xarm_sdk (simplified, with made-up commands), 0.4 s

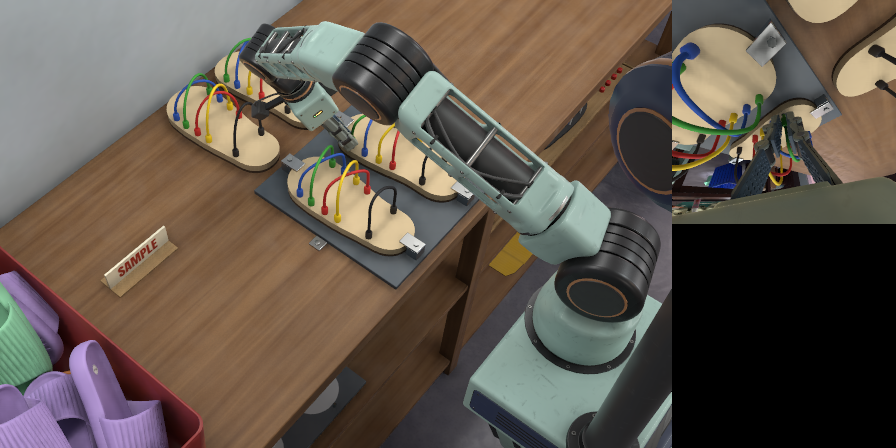R 562 -145 64, -21 -43 -88, 90 -44 0, 11. Base. Camera -82 661 1191, 38 -46 -80, -77 -64 0
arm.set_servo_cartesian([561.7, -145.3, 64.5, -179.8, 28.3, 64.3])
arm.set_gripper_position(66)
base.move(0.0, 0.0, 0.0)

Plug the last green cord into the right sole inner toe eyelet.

arm.set_servo_cartesian([561.0, -144.5, 55.1, -179.8, 28.3, 64.3])
arm.set_gripper_position(0)
base.move(0.0, -0.1, 0.0)
